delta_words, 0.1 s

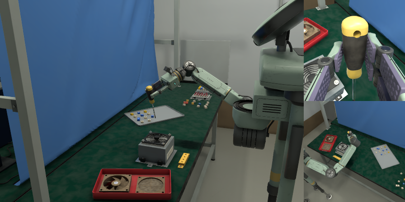R -9 410 1364, -80 42 -42, -52 -14 85, 31. Base. Camera 712, -1 31 95, 100 2 0

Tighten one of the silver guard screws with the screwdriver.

R down 8 near 26 tipnear 12 cw 2 tipleft 8 close 31 B500500500
